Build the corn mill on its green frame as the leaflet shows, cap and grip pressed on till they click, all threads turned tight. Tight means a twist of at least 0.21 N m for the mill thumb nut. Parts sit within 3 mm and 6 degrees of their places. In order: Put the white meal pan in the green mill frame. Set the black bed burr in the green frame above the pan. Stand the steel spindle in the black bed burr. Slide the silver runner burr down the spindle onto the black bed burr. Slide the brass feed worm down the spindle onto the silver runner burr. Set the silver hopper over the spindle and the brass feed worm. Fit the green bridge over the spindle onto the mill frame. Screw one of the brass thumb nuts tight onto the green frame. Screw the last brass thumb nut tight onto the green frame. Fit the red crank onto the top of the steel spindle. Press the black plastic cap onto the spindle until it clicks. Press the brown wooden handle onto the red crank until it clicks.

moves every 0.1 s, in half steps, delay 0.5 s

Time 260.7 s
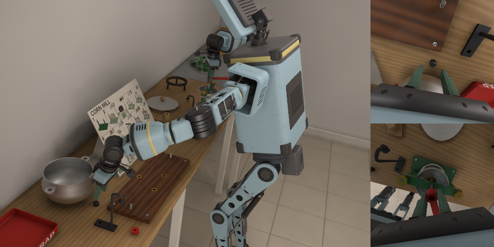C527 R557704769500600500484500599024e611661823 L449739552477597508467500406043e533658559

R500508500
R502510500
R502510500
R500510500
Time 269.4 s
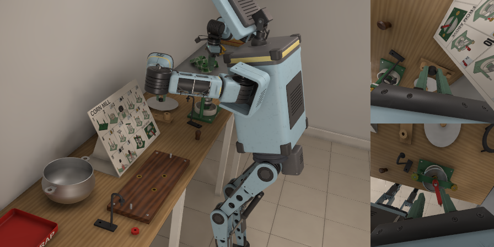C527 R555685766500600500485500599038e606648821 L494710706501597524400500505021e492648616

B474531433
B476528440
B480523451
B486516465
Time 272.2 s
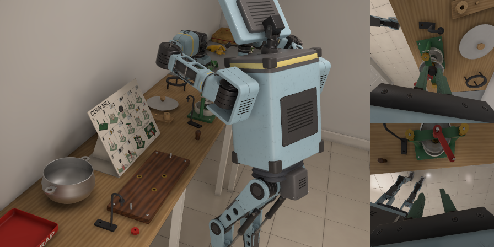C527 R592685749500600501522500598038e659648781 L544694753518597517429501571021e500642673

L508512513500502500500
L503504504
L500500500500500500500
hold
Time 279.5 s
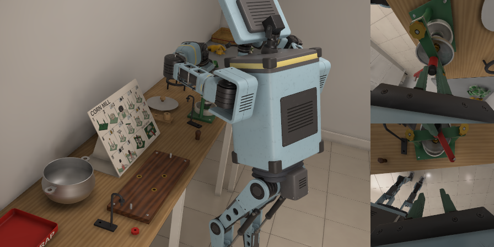C527 R592685749500600500522500598038e659648781 L556705769538588529438500579021e507656681

L500514500
L500516500
L498520500
L498522500
L498524500
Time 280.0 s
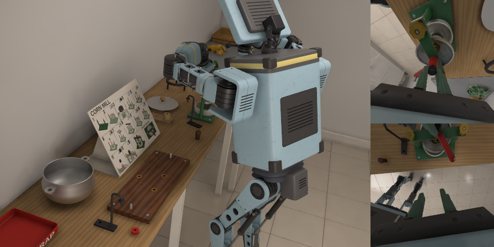C527 R592685749500600500522500598038e659648781 L556705769538588529438500579021e507656681

L500522500
L500522500
L500526500
hold
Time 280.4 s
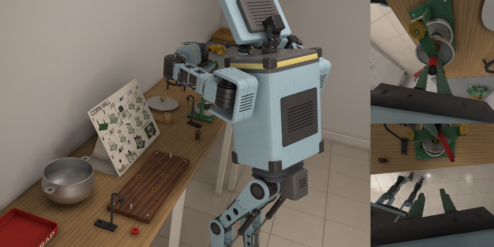C527 R592685749500600501522500598038e659648781 L556705769538587530438500579021e507657681

L498528498
hold
hold
L498502502500500500500
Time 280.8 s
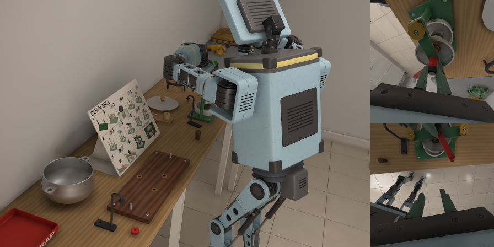C527 R592685749500600501522500598038e659648781 L556706769538587530438500579021e507657681

hold
hold
hold
hold
R500500500500500500510 L500502502500500500514
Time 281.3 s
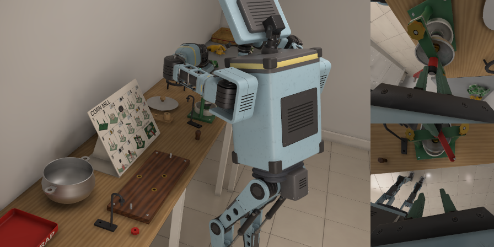C527 R592685749500600500522500598038e659648781 L556706769539587531438500579021e507658681

hold
hold
hold
R498504498
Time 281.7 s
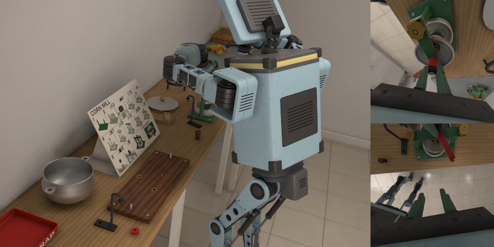C527 R592685749500600501522500598038e659648781 L556706769539587531438500579021e507658681

R485514484500498500500 L499506496498500502500
R472528468500494500500 L497512496497500505500
R457542451500490500500 L497502496
R447550438500488500500 L497486496
R442554431500486500500 L490472490500502500500
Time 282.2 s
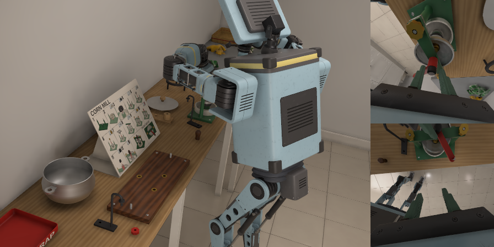C527 R592685749500600501522500598048e659648781 L556706769539587531438500579035e507658681

R441558429500484498500 L480470479498506502500
R439558427498484500500e408524473 L462476458492520514500
R439558429498484500500 L445484438486536523500
R439556429500482500500 L437490430483548531500
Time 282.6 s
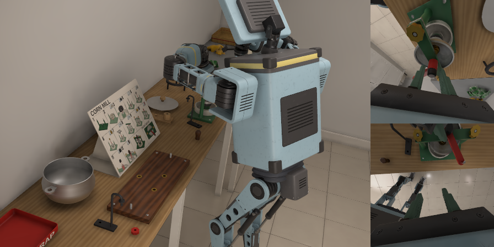C527 R586690743500600501518499598048e651651781 L556707769537588529438500579035e507657681

R439558427500480500500 L435498430482554538500
R439556429500482502500 L433498430487556541500
R440556431498484502500 L427498429490552538500
R442554431498486502500 L425496428495540529500
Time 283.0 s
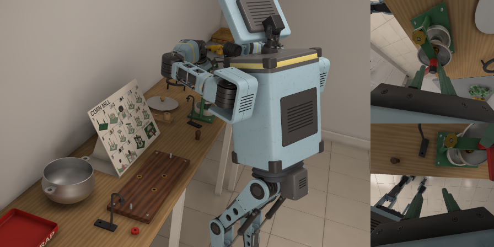C527 R573702727500600500507500600048e631656777 L552702764535590525444499583035e504654679

R446552436500488500500 L426496425497526519500
R452548445500490500500 L428496425e451486427
R462542458500492502500 L431496427498502502500e452490421
R475536470e477514471 L436496432e459496424
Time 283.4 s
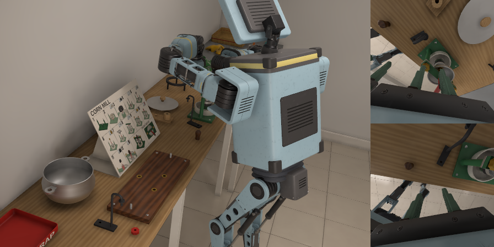C527 R560715712501600501493500600048e612663768 L538700749515599504479499598035e501647675

R484532480e484512480 L443498437
R490516491 L450494448
L460498454
R500500502 L468496467
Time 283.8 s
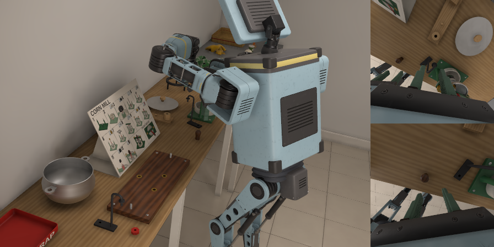C527 R548726698501600500483500599048e599670756 L522699733500600500500500600035e491643662

L476498476
L487500486
hold
hold
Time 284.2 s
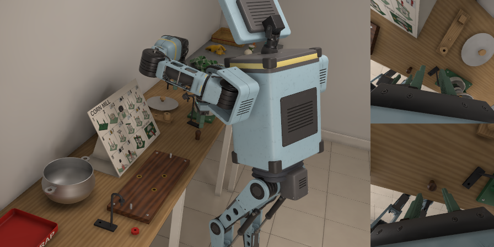C527 R544733693500600500482500598048e595672751 L509698719500600500500500600035e484642646

hold
hold
hold
hold
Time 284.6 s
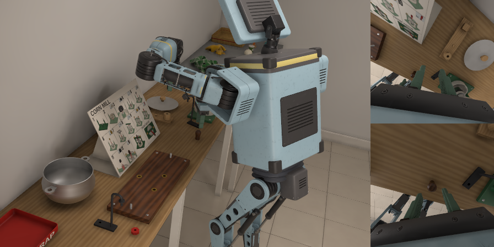C527 R544733693500600500482500598048e595672751 L504698713500600500500500600035e481643640

R498520500
R498542500498500498500
R500550498
R498548498
R500538500
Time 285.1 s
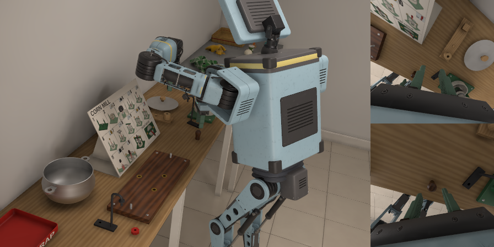C527 R544733693500600500482500598048e595672751 L504698713500600500500500600035e481643640

R500526500
R500514500
hold
hold
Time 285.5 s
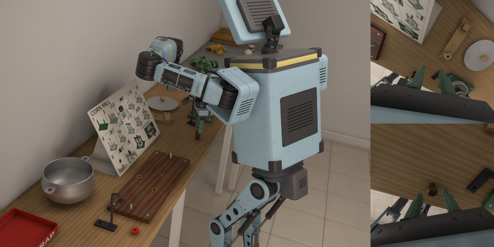C527 R544741693500600499482501598048e596676750 L504698713500600500500500600035e481643640

hold
hold
hold
hold
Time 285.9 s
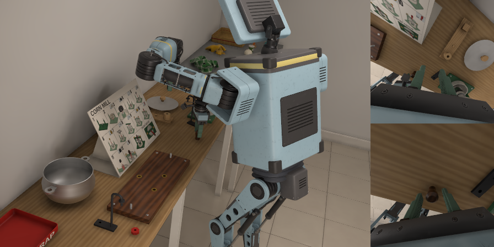C527 R544746693500600499482501598048e596680749 L504698713500600500500500600035e481643640

R500500500500500500460
R500500500500500500460
R500500500500500500460
R500500500500500500471
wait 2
R500496500
R500488500
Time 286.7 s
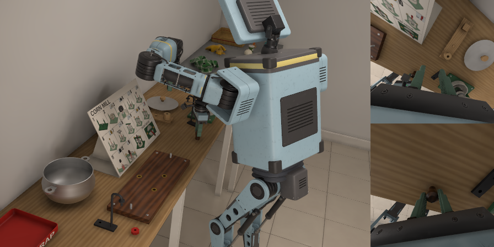C527 R544746693500600499482501598028e596680749 L504698713500600500500500600035e481643640

R500476500
R500468500
R503462508
R509454519e508468521
R519450537500504500500
R526446556500510500500
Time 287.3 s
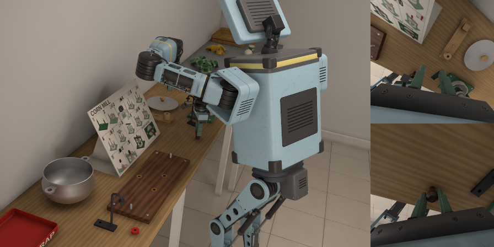C527 R544745693500600499482501598028e596679749 L504698713500600500500500600035e481643640

R533446572500514500500
R536448579500516500500
R536450581498520500500
R538452581498522500500
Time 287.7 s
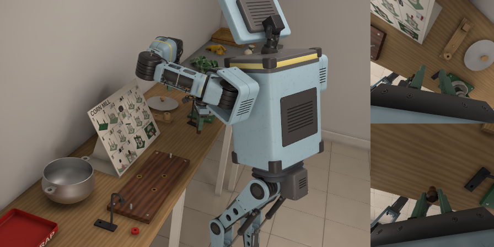C527 R545737695500600499482501598028e597675752 L504698713500600500500500600035e481643640

R536452581500522500500
R536452581500524500500e570466541
R536452579500524500500
R536450581500524502500
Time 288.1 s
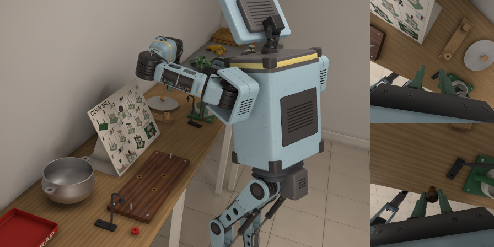C527 R551725709499600499491501600028e607668763 L504698713500600500500500600035e481643640

R536452581500524500500
R536452581498524500500
R536452581500522502500
R536452581500520502500
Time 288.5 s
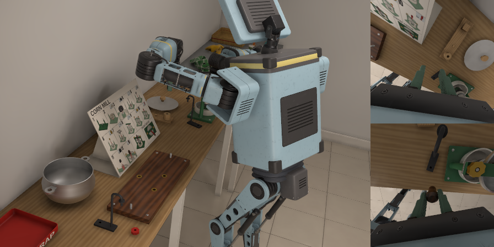C527 R559714727499600498508502600028e622662773 L504698713500600500500500600035e481643640

R534454577500520500500
R531456574500518500500e552476505
R530462566500514500500e543478503
R526470558500510500500e537486502
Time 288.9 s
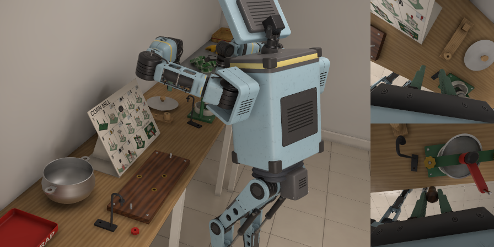C527 R568704745497600498526503596028e638657779 L504698713500600500500500600035e481643640

R520484545500506500500
R514494534
R510500523
hold
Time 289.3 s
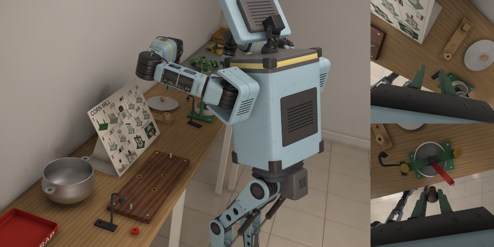C527 R575694762496600499540503592028e651652781 L504698713500600500500500600035e481643640

R500500502
hold
hold
hold
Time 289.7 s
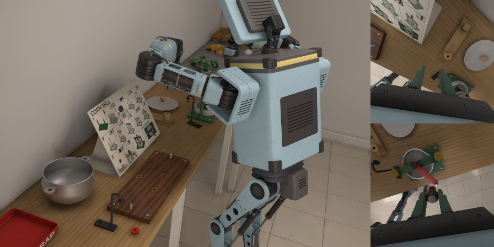C527 R580689772496600499545503589028e657651781 L504698713500600500500500600035e481643640

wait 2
R500502500
R500508500
R502512502
R502512502
R502510500
R502512500
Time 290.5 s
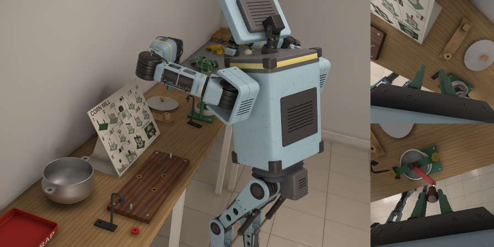C527 R581690774496600499545503589028e658651781 L504698713500600500500500600035e481643640

R502512502500502502500
R502512502
R502510502
R500510502
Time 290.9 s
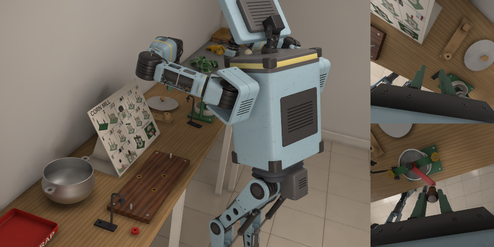C527 R581692774496600499545503589028e658652781 L504698713500600500500500600035e481643640

R500512500
R500512500
R500510500
R500508500
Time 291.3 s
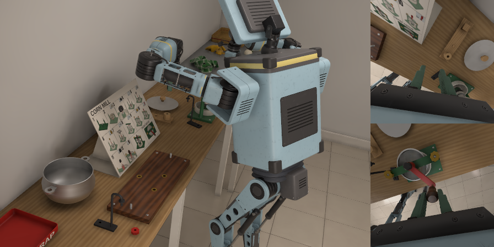C527 R582694774495600499545503589028e659653781 L504698713500600500500500600035e481643640

R500506500
R500506500
R500506500
R500510500
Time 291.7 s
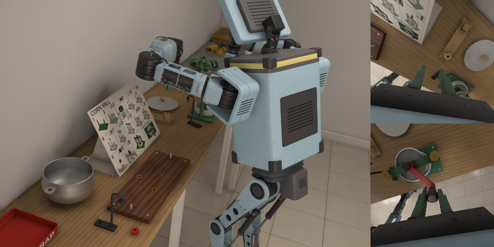C527 R582697774495600499545503589028e660654782 L504698713500600500500500600035e481643640

R498510500
R498512498
R500512498
R500510500
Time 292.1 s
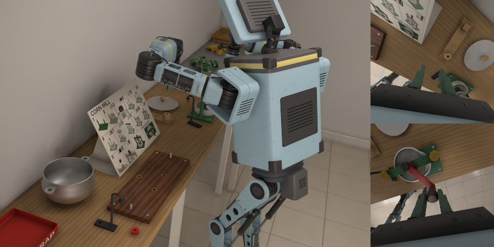C527 R582698774495600499545503589028e660655782 L504698713500600500500500600035e481643640

R500506500
R500506500
R500506500
R500506500
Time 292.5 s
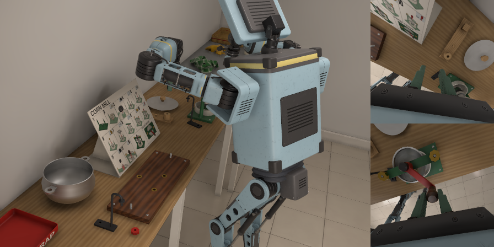C527 R581701774495600499545503589028e660656782 L504698713500600500500500600035e481643640

hold
hold
hold
hold
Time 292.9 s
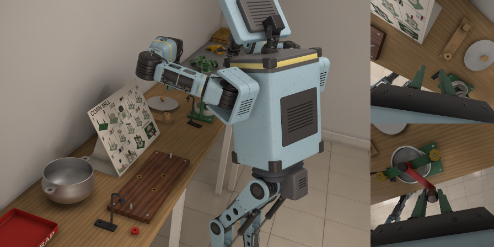C527 R581702774495600499545503589028e660657781 L504698713500600500500500600035e481643640

R498506500
R498508500
R498510500
hold
R498510500
hold
R498500500
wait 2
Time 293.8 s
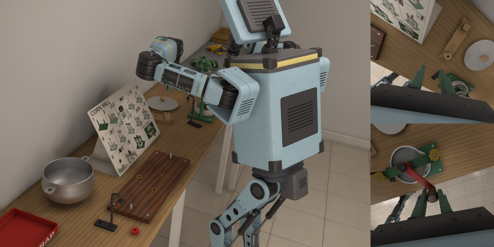C527 R582703774495600499545503589028e660657781 L504698713500600500500500600035e481643640

hold
hold
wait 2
R500506498
R500508498
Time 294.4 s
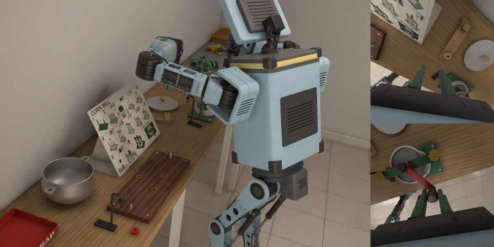C527 R581702774495600499545503589028e660657782 L504698713500600500500500600035e481643640

R498510498
R498512498
R498514498
R498516498
R496518499
R496520499
R496522499
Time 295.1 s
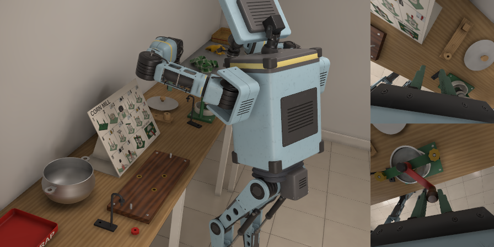C527 R582703774495600499546503589028e660657781 L504697713500600500500500600035e481643640

R496524499
R494526499
R494528499
hold
hold
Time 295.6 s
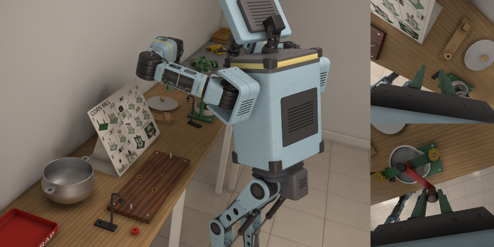C527 R582703774495600500546503589028e660658781 L504698713500600500500500600035e481643640

hold
R498502502500500500500
hold
hold
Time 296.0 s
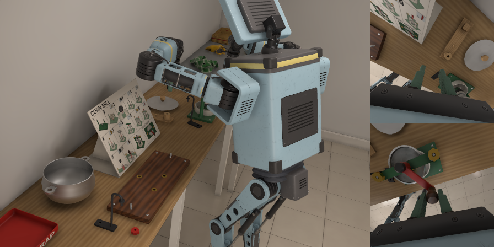C527 R582704774495600500546503589028e660658781 L504698713500600500500500600035e481643640

hold
R500500500500500500500
hold
hold
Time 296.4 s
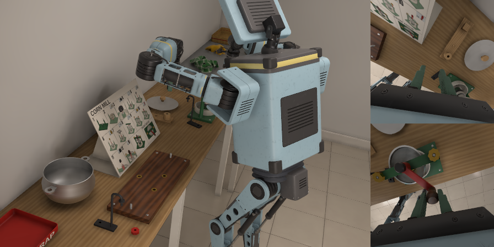C527 R582704775495600499545503589028e660658781 L504698713500600500500500600035e481643640

hold
hold
R500502500500500500540
R500502500500500500540
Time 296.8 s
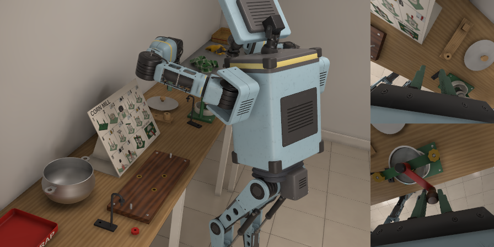C527 R581704775495600500545502589028e660658781 L504697713500600500500500600035e481643640

R502502500500500500540
R500500500500500500527
R500500500
hold
R500502500
R497504496
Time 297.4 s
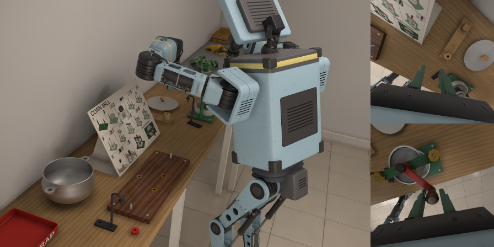C527 R582704775495600500545502589043e660658781 L504697713500600500500500600035e481643640

R497498496
R500482498
R503466495
R510458486500498500500
R522450476500494498500
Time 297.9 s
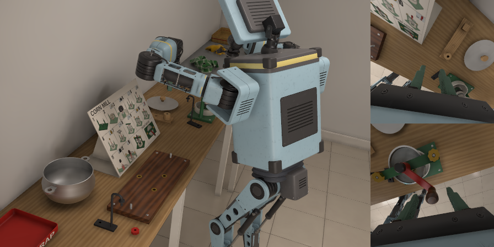C527 R582704775495600500545502589070e660658781 L504698713500600500500500600035e481643640

R536444461501486494500
R545444452501484492500
R544452450501488494500
R541460454e520470497
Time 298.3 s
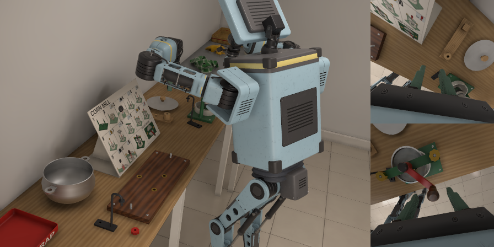C527 R582700774495600500545502589070e660657782 L504698713500600500500500600035e481643640

R536466461500498498500e526462496
R529472469e519466495
R520478474e511478496 L500500500
R513486484
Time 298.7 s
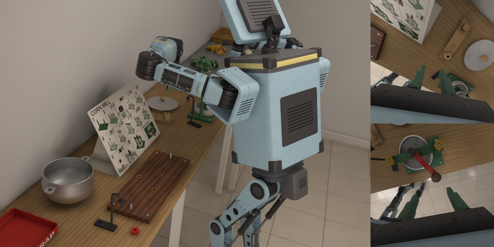C527 R588689766498600500538501593070e662652781 L504698713500600500500500600035e481643640

R507494493
hold
hold
hold
